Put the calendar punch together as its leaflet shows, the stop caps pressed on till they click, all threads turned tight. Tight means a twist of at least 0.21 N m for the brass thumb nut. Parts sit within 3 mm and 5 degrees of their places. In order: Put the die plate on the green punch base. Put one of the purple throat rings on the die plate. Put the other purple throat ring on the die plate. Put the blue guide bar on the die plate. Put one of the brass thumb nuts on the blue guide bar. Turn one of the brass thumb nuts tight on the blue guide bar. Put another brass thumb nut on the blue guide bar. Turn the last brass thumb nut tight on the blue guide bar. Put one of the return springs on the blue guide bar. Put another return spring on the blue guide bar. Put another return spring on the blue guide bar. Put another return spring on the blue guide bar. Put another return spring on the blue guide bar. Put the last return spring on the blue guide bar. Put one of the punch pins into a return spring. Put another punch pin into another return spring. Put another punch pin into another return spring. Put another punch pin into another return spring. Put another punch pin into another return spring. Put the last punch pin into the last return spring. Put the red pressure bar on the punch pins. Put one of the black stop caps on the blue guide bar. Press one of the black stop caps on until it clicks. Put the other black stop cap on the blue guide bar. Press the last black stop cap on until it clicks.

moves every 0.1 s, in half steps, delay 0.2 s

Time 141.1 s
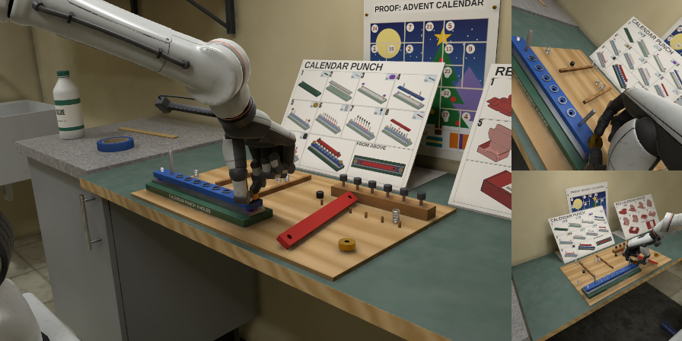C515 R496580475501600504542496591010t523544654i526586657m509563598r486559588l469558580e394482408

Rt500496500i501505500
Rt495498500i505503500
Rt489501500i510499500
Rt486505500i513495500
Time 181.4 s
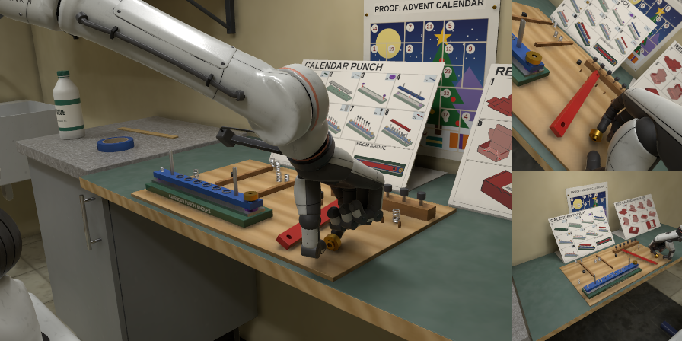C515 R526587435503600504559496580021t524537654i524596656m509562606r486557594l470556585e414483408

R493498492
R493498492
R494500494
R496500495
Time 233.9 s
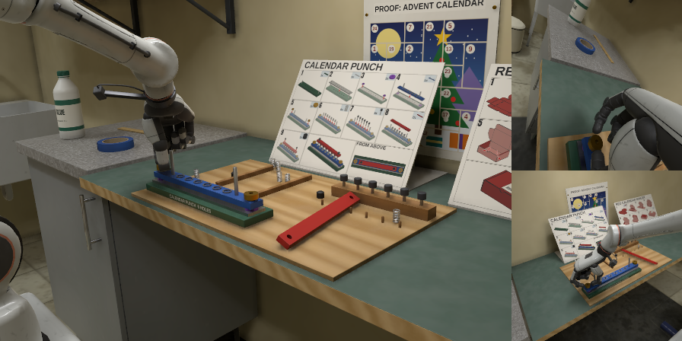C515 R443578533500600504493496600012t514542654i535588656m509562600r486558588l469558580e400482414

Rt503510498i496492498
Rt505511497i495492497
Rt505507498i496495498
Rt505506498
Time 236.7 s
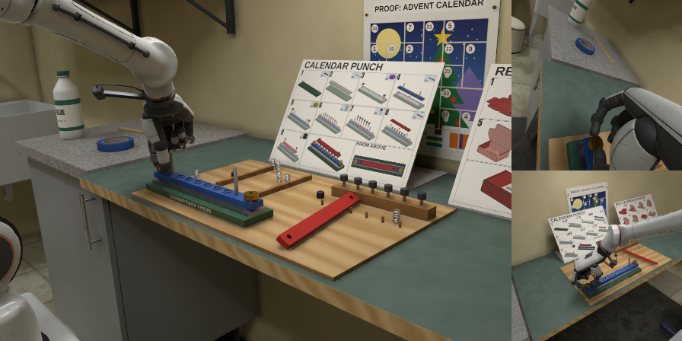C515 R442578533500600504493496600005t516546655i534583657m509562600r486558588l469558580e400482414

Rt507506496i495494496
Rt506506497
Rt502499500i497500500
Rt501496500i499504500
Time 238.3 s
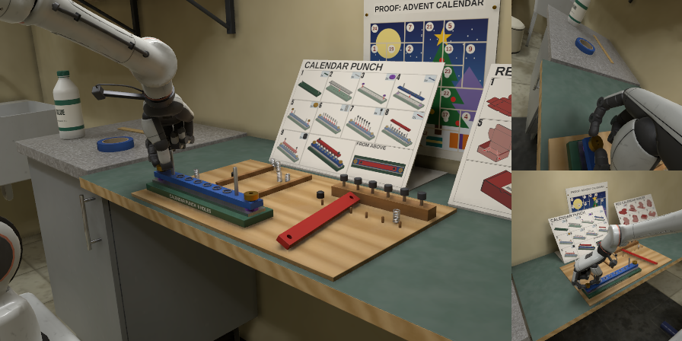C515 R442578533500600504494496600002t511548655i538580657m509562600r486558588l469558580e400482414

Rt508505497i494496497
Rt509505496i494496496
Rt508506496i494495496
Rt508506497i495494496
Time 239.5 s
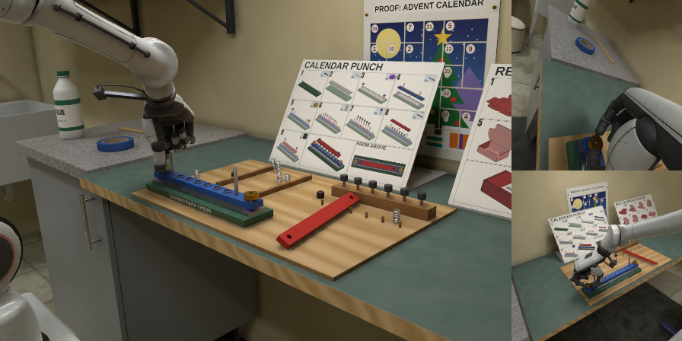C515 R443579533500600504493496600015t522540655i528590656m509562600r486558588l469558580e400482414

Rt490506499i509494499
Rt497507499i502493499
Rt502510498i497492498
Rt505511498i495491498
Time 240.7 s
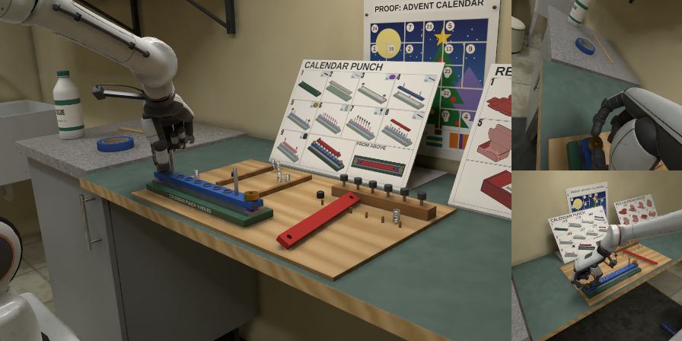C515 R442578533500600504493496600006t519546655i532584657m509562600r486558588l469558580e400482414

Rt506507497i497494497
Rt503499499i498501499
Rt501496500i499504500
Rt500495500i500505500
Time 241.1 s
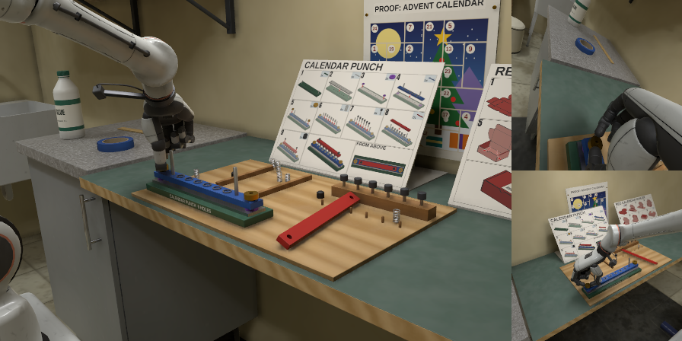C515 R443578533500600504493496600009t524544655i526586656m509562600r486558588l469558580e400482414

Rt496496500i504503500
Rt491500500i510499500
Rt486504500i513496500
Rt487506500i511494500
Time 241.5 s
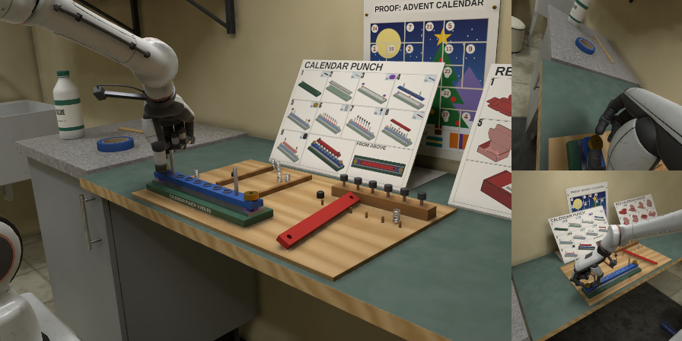C515 R443579533500600504493496600015t520540654i530590656m509562600r486558588l469558580e400482414

Rt494507499i505494499
Rt501509499i499492499
Rt504511498i495491498
Rt505508498i495493498
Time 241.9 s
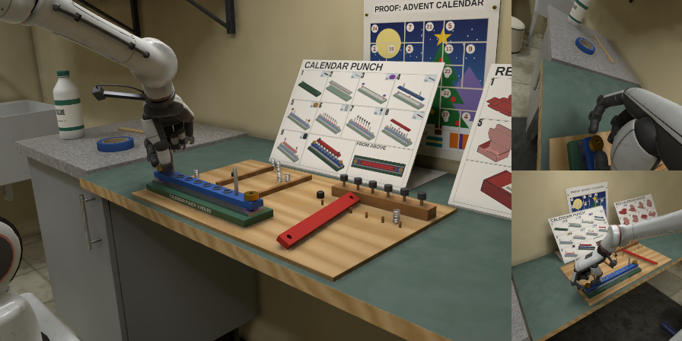C515 R442579533500600504494496600004t511547655i540582656m509562600r486558588l469558580e400482414

Rt505506498
Rt506505497i496496497
Rt507505497i495496497
Rt508505497i494496497
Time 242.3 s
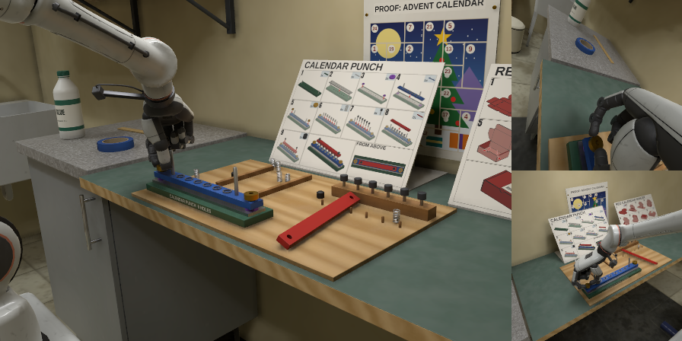C515 R442578533500600504494496600003t513547655i537581657m509562600r486558588l469558580e400482414

Rt508505497i493496497
Rt509506497i494495497
Rt508506497i495494496
Rt507507497i496494496
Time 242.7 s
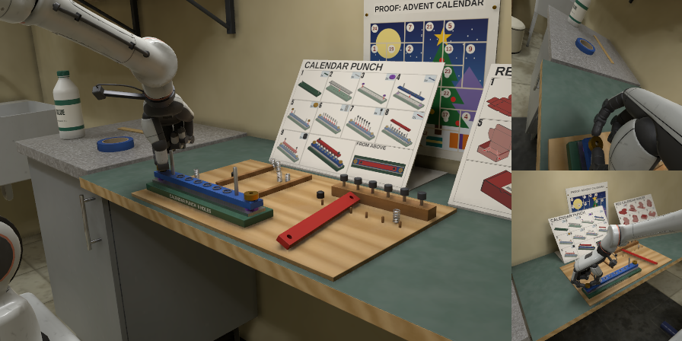C515 R442578533500600504493496600007t519546655i531584657m509562600r486558588l469558580e400482414

Rt503499499i497500499
Rt501497499i499502499
Rt500495500i500504500
R501500497t497496500i502503500
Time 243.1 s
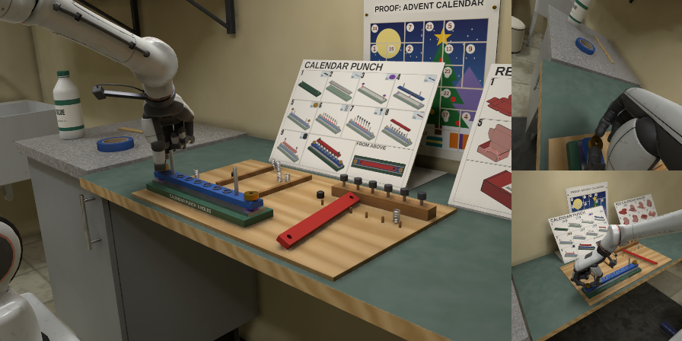C515 R442578533500600504493496600010t525543654i525587656m509562600r486558588l469558580e400482414

Rt492499500i507501500
Rt487503500i512497500
Rt486506500i513494500
Rt492506500i508494500
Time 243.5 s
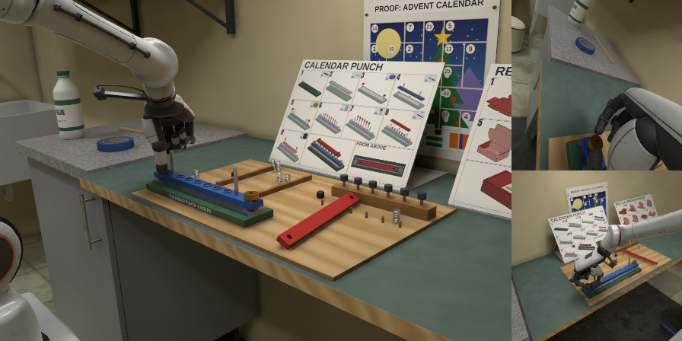C515 R443579533500600504493496600014t516541654i533589657m509562600r486558588l469558580e400482414

Rt498507499i501493498
Rt503510498i496492497
Rt505510498i495491497
Rt505506499i496495499
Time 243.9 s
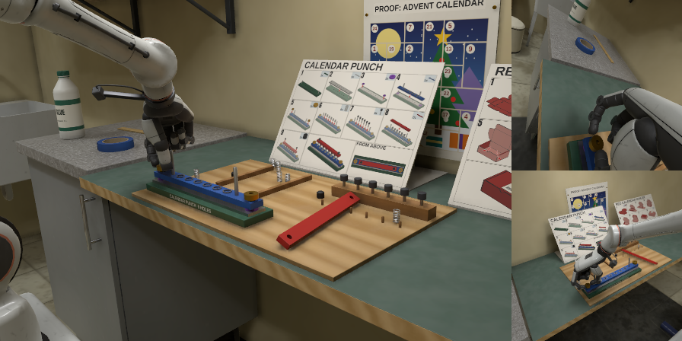C515 R442579533500600504494496600002t511548654i539580655m509562600r486558588l469558580e400482414

Ri496495498
Rt507505497i495496497
Rt507505497i494496497
Rt509505497i494496497
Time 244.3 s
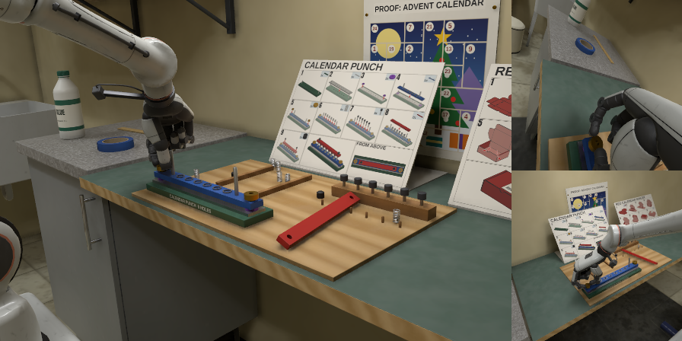C515 R442578533500600504494496600003t512548655i537581657m509562600r486558588l469558580e400482414

Rt509505497i494495496
Rt508506497i494494496
Rt507506497i495493496
Rt505507497
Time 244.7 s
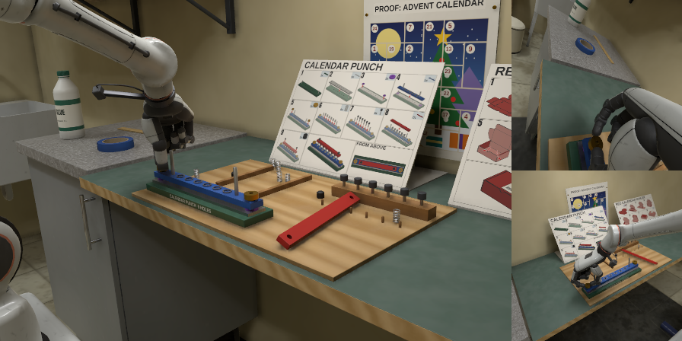C515 R442578533500600504493496600008t521545655i529586657m509562600r486558588l469558580e400482414

Rt501498500i498500499
Rt500495500i500504499
Rt498495500i501504499
R501500497t494497500i505502500
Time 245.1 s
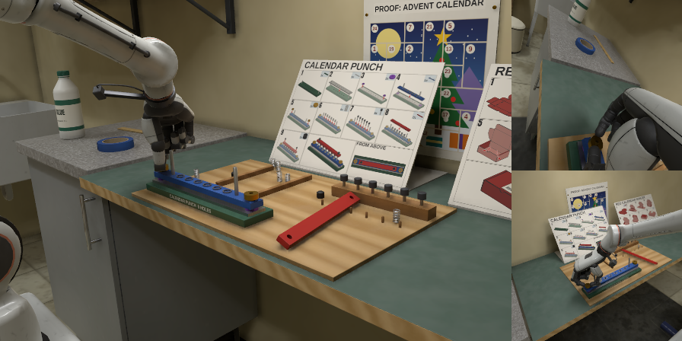C515 R443578533500600504493496600009t525544654i525587657m509562600r486558588l469558580e400482414

Rt489501500i511498500
Rt486505500i513495500
Rt489507500i510494500
Rt496507499i504494499
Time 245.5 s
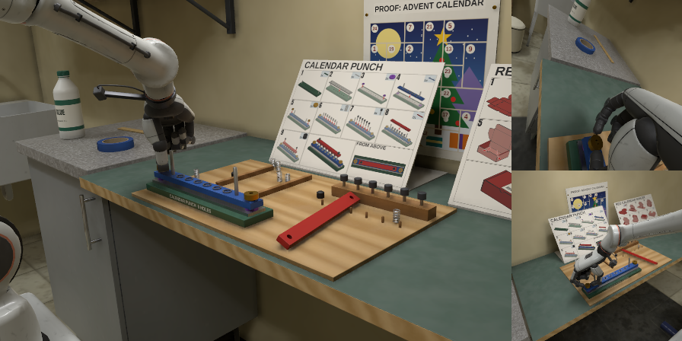C515 R443579533500600504493496600014t516541654i534588656m509562600r486558588l469558580e400482414

Rt501509498i498493498
Rt504510498i495491497
Rt505507499
Ri496495498
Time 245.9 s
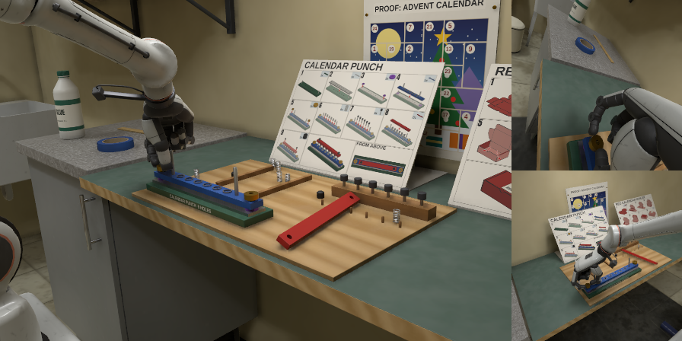C515 R442579533500600504494496600002t512548654i539580655m509562600r486558588l469558580e400482414

Rt506505498i495496497
Rt507504498i494496497
Rt508504497i493496496
Rt508505497i493495496
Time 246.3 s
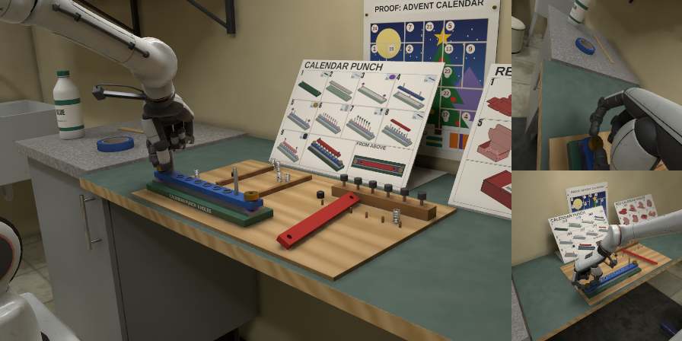C515 R442578533500600504494496600003t513547655i537582657m509562600r486558588l469558580e400482414

Rt508506497i494494496
Rt507506497i495493496
Rt505507497
Rt501499500i498500499
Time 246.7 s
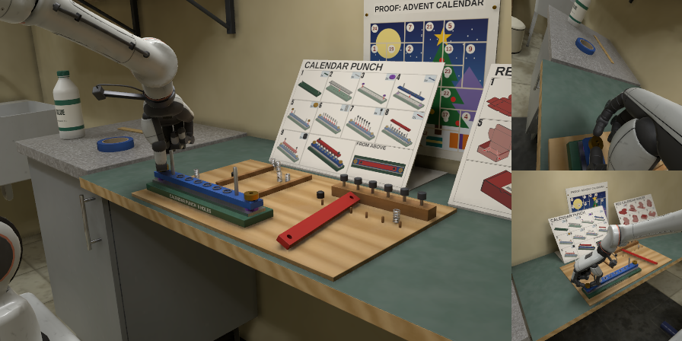C515 R442579533500600504493496600008t523545654i527586657m509562600r486558588l469558580e400482414

Rt500496500i500503499
Rt499495500i500505499
Rt496496500i503503500
Rt491499500i508500500
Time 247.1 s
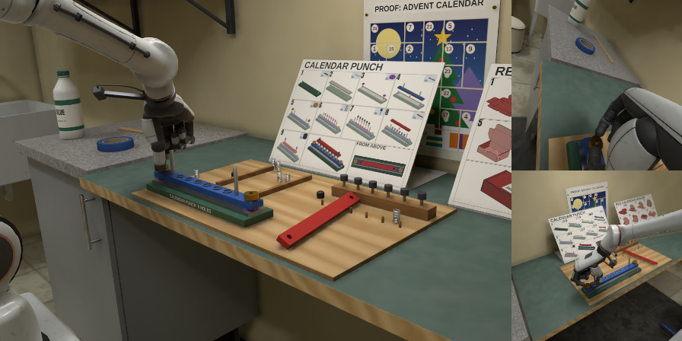C515 R443579533500600504493496600013t524542654i525588656m509562600r486558588l469558580e400482414

Rt487503500i513496500
Rt487506500i512494500
Rt493507500i507494500
Rt500508499i500493499
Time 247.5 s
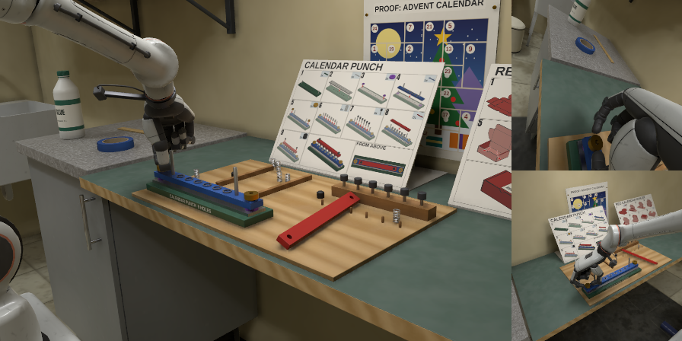C515 R443579533500600504493496600012t513542654i536587656m509562600r486558588l469558580e400482414

Rt503510498i495492498
Rt504510498i494492497
Rt505506499i496495498
Rt506506498i496495497
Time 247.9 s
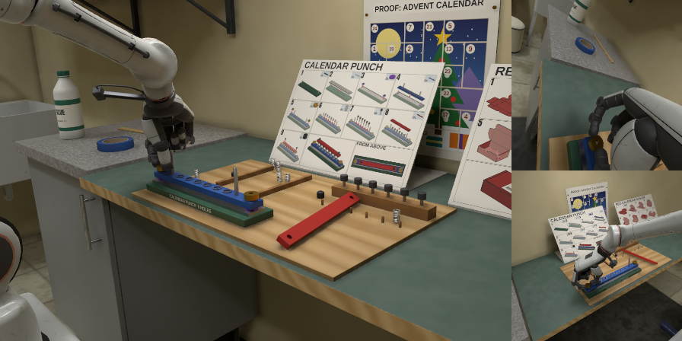C515 R442579533500600504494496600002t511548655i538580656m509562600r486558588l469558580e400482414

Rt507505497i495496497
Rt508505497i495496497
Rt508505497i494495496
Rt508505497i494495496
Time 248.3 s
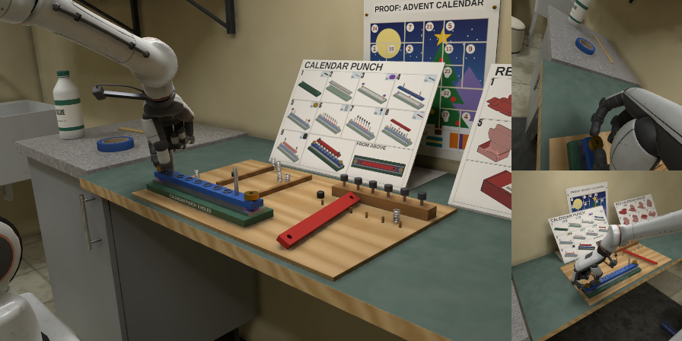C515 R442578533500600504493496600005t515547655i535583657m509562600r486558588l469558580e400482414

Rt508506497i495494496
Rt507506497i496493496
Ri498493497
Rt502503498i499496498
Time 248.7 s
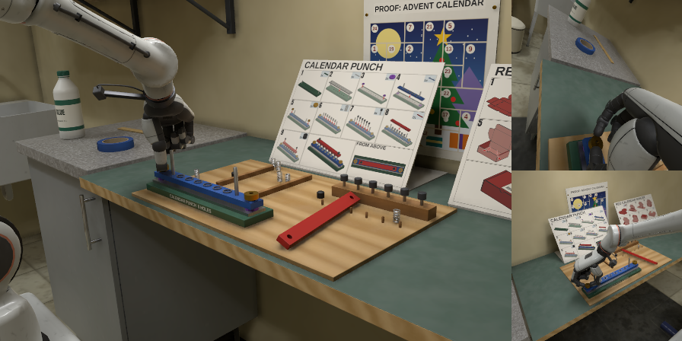C515 R443578533500600504493496600008t522545655i528586657m509562600r486558588l469558580e400482414

Rt501498499i500501499
Rt500495500i500505500
Rt500495500
hold
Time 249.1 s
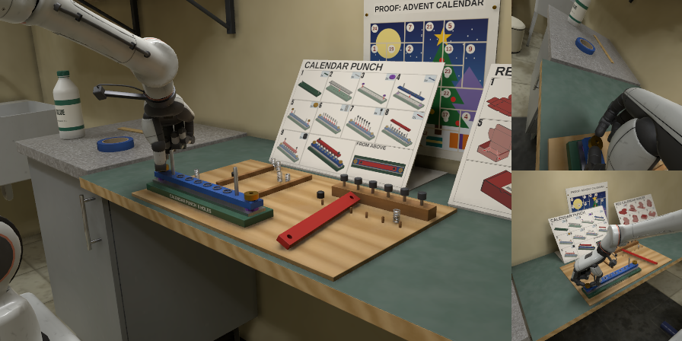C515 R443579533500600504493496600009t524544654i526587656m509562600r486558588l469558580e400482414

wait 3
Rt500501500i499501500m500500503r500500503l500499502
Ri499502500m499499506
Rr500500503l500500502
Rt500506501i500495500r500499503l501498503
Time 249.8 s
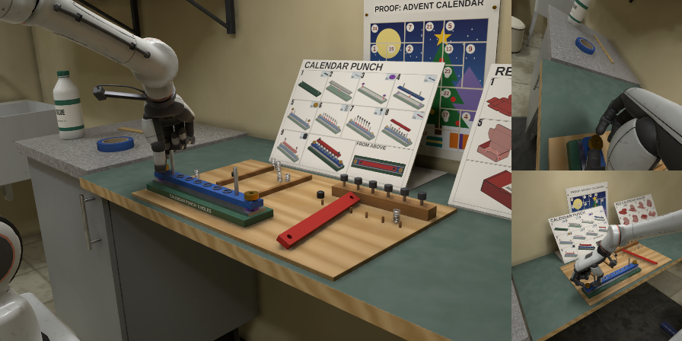C515 R443579533500600504493496600016t524540654i525592657m509562603r486558591l469557581e400482414

Ri500495500
Ri500495500
Rt500498500i501494500
Ri500499499
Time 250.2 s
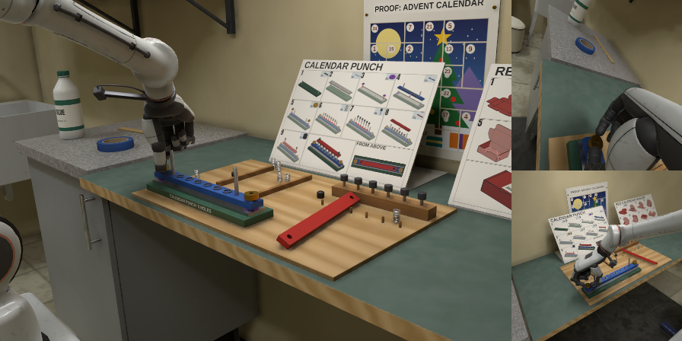C515 R443579533500600504493496600009t524545655i525589657m508561605r486557594l470555584e400482414

Rt500500498i500498498m500501499r500500499
Rt501504498i501496497m500500496r500500496l501501497
Rt501506498i501494498m500500495l501501496
Rt501503499i501496498m500500495r500500496
Rt500505499i500495498m500500495r500500496l501501496
Ri501494498m500500496r500500496
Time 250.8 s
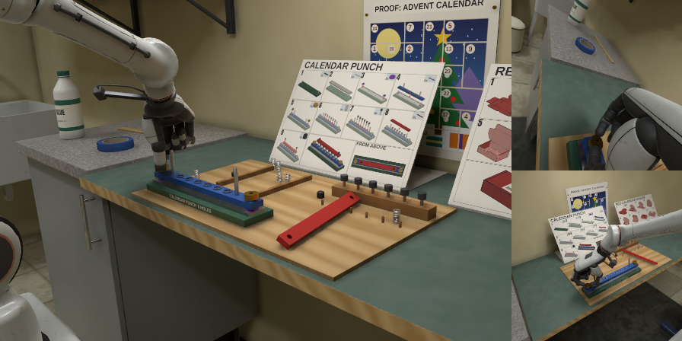C515 R443579533500600504494496600008t525545654i525587656m509562600r486557590l470556581e400482414

Rm500500496r500501496l500501497
Rt501506498m500500496r500501496l500501497
Rm501500496r500501496l500501497
Rm501500496r499501496l500501497
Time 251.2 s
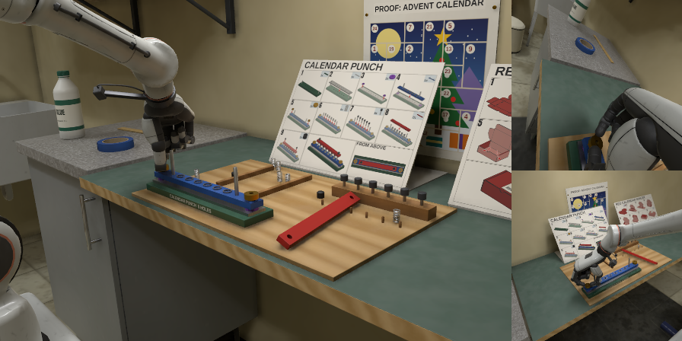C515 R443578533500600504494496600008t524545654i525586656m509562595r486558585l470558577e400482414

hold
Rm500502498r499502498l500501498
hold
hold
Rm500501499r500502499
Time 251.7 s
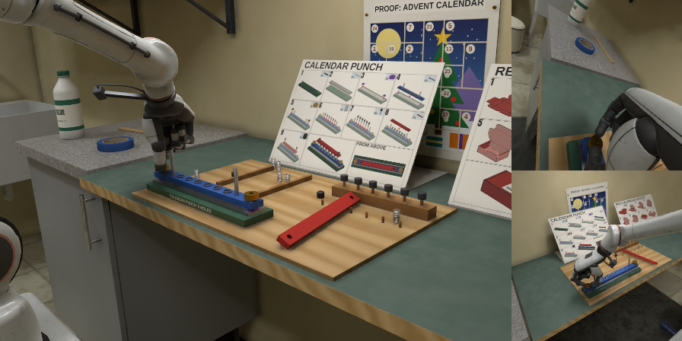C515 R443578533500600504494496600009t524545654i525586656m509564590r486560580l469559573e400482414

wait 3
Rt500503499i500498499m500500502r500499501l500500501
Rt500496500i500504500m500499503r500499503l500499502
Rt499495500i502505500m500499504r500499504l501499503
Rt493496500i506503500m500500504l501499503
Rt488501500i511498500m500500503r500500503l501500503
Rt486505500i513495500m500500503
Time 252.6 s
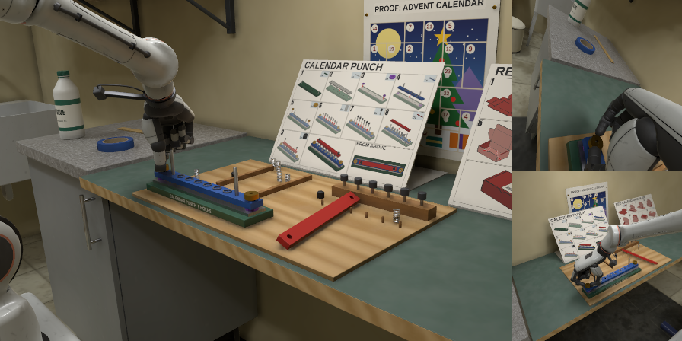C515 R443579533500600504493496600014t524541654i527590656m509563593r486560583l469558575e400482414

Rt490507500i509494500r500499502
Rt497507499i502494499m500500502l500500501
Rt503510498i497492498r500500502
Rt505510498i495491498m500500501l501499501
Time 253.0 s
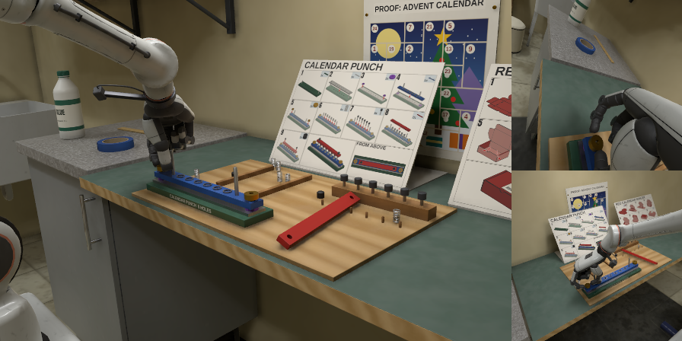C515 R442579533499600504494496600008t510545655i541585656m509563596r486559586l469558577e400482414

Rt505507498i496494498m500500501r500500501
Rt506506498l501500501
Rt507506497i495496497m500500501
Rt508505497i494497497r500500501
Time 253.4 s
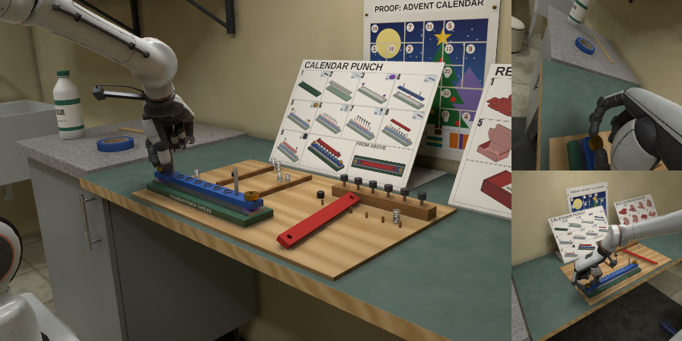C515 R442578533500600504494496600002t511548655i538581656m509563598r486559587l470558579e400482414

Rt509505497i493497497
Rt509506497i493496497
Rt509506497i494495497
Rt508506497i496494497
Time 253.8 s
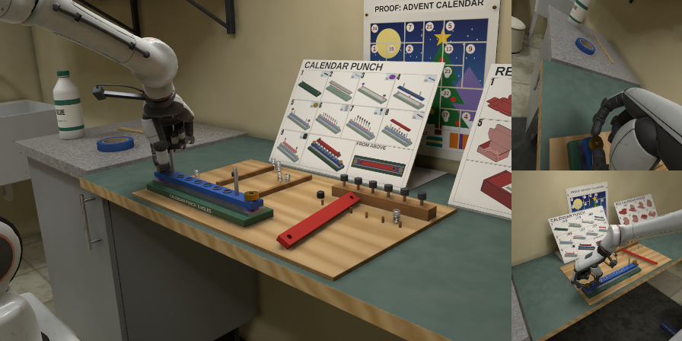C515 R442579533500600504493496600006t517547655i533584657m509563598r486559588l470558579e400482414

Rt507507497
Rt504499500i499501500m500500501
Rt503496499i499504500l500500501
Rt502495499i499505500
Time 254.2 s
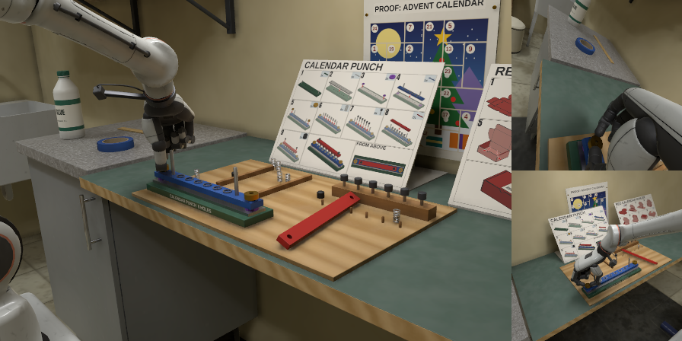C515 R443578533500600504493496600008t524545655i526586657m509563598r486559588l470558579e400482414

Rt496496500i503504500
Rt489500500i509500500
Rt484505500i514496500
Rt486507500i513494500
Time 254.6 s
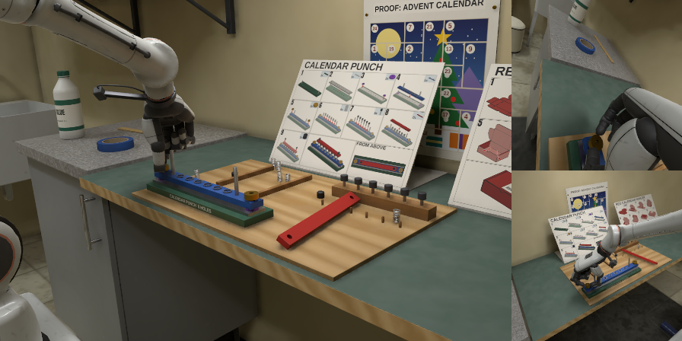C515 R443579533500600504493496600015t525541654i526591656m509563599r486559588l469558580e400482414

Rt493507499i506493499
Rt501508499i499492498
Rt504510498i494491498
Rt506508499i495493498
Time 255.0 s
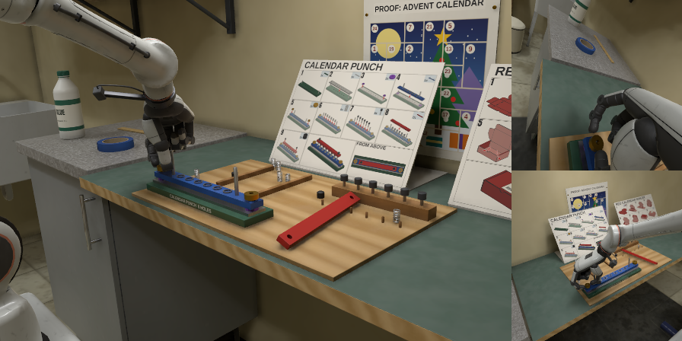C515 R442579533500600504494496600006t510546655i541584656m509563599r486559589l469558580e400482414

hold
Rt507506497i496496497
Rt508505497i495496497
Rt510505497i494497497
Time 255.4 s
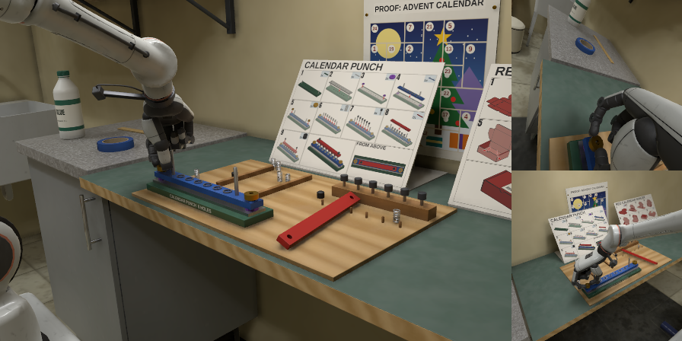C515 R442578533500600504493496600002t511549656i538581657m509563599r486559589l469558580e400482414

Rt511505497i493496497
Rt510506497i493495497
Rt510506496i494494496
hold
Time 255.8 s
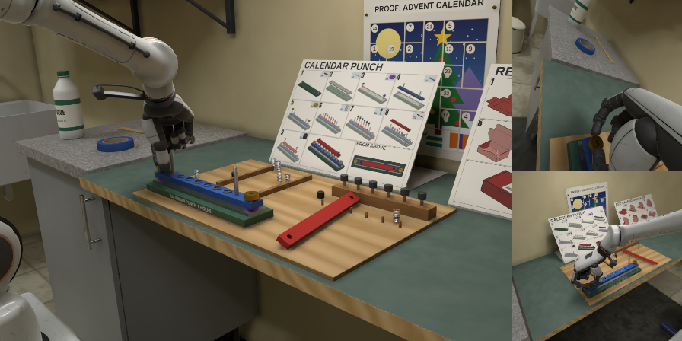C515 R442578533500600504493496600006t517547655i532585657m509563599r486559589l469558580e400482414

Rt505499499i498500499
Rt504497500i499503499
Rt503495500i499505499
Rt499496501i501504500
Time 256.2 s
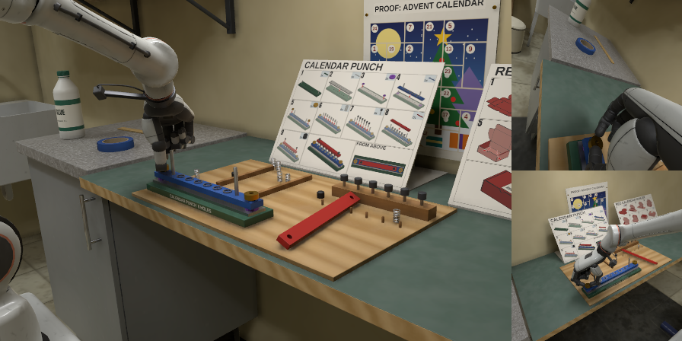C515 R443578533500600504493496600008t523545654i525586657m509563599r486559589l469558580e400482414

Rt492498500i507501500
Rt486503500i513497500
Rt484506500i514494500
Rt490507500i509493500
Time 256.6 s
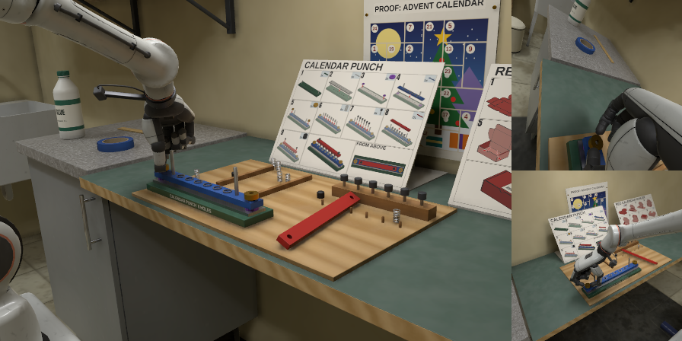C515 R443579533500600504493496600015t523541655i527591656m509563599r486559589l469558580e400482414

Rt498507499i501493499
Rt503510498i496492498
Rt505510497i495492497
Rt505507498i496495498
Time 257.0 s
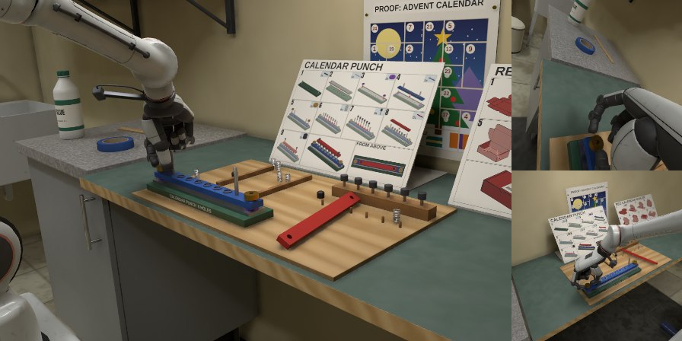C515 R442579533500600504494496600005t510547655i541583656m509563599r486559589l469558580e400482414

Rt506506498i496496498
Rt507505498i495496498
Rt508504498i494497497
Rt509504498i493497497
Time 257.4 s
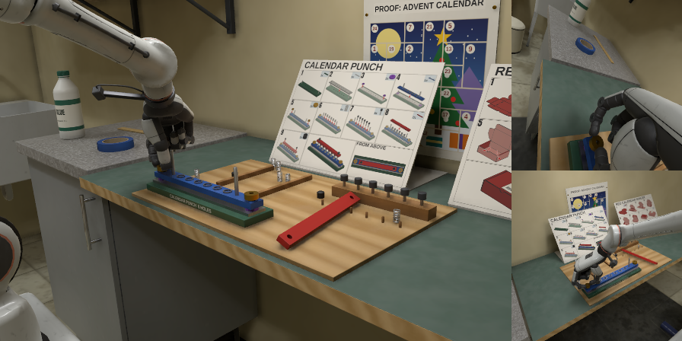C515 R442578532499600504493496600002t513549654i537582657m509563599r486559589l469558580e400482414

Rt510504498i493496497
Rt511505498i494495497
Rt510506498i496495497
hold
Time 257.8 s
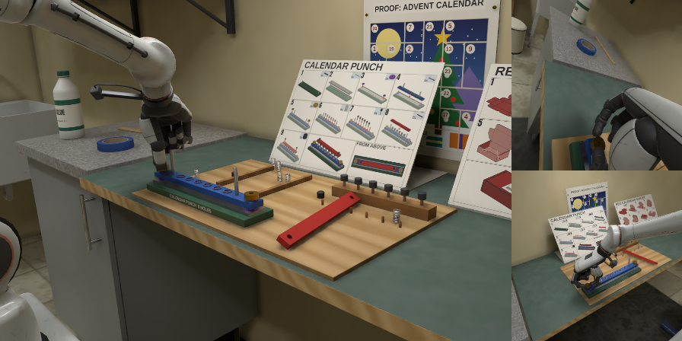C515 R441578533499600504493496600006t519546654i530584657m509563599r486559589l469558580e400482414

Rt504498500i498503500
Rt501493500i498507500
Rt499492500
R512496498t493496500i503504500
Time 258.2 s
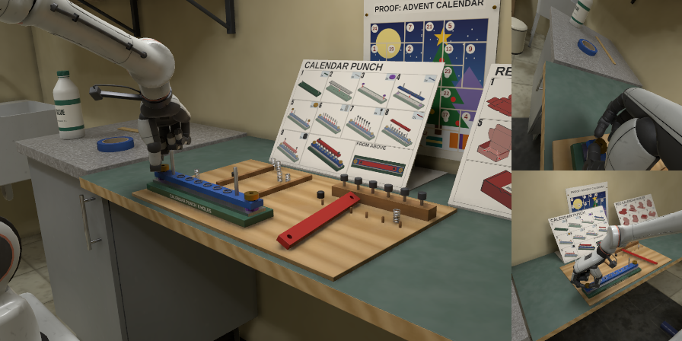C515 R441579533499600504493496600006t527547654i527585656m509563599r486559589l469558580e400482414

Rt487501500i510499500
Rt484505500i514495500
Rt488507500i511494500
Rt495507500i504493500
